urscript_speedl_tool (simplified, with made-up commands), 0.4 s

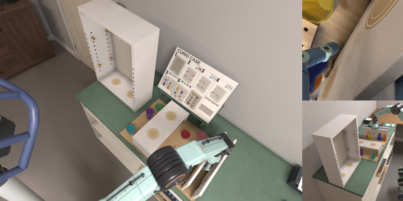R 365 972 289, 0 100 0, 74 0 -67, 51, tips 0 -33 147, 29 17 147, -29 17 147. Base. Camera 1071, 5 82 57, 100 -7 0

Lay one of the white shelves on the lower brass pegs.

speedl(in_tool([-0.001, -0.003, 0.017, 0.00, 0.00, 0.00]), a=5)
rq_move(164)
set_thumb([0.000, 0.000, 0.000])
set_index([0.000, 0.000, 0.000])
set_middle([0.000, 0.000, 0.000])
set_base([0.000, 0.000, 0.000])
